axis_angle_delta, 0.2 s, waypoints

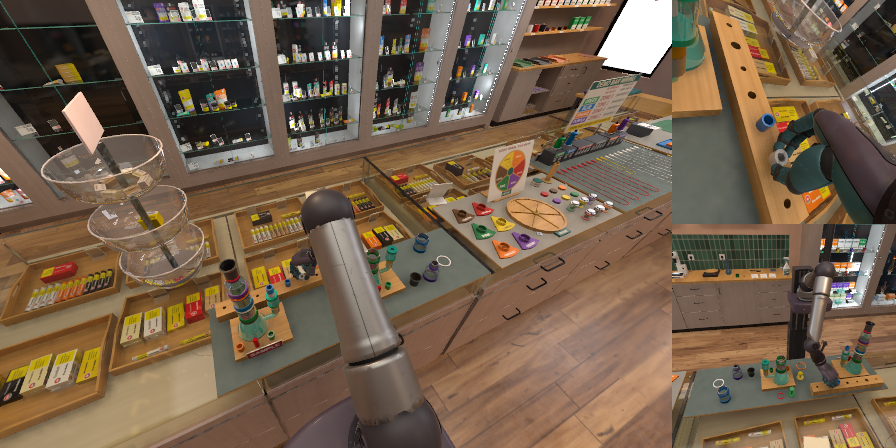R 631 -19 57, 0 0 -100, 71 70 0, 14, tips 15 33 124, 24 63 125, 7 62 125, -10 40 61, -21 39 55. Base. Camera 21 119 865, 68 -31 -67, -41 -91 0

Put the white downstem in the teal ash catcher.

position: 0.0 0.0 2.3; gripper: 0.0; thumb: 0.1 1.1 -0.3; index: -0.1 -0.7 -0.2; middle: 0.0 -0.5 -0.2; ring: 0.0 0.0 -0.2; little: 0.0 0.0 -0.2
base: 0.0 0.0 0.0
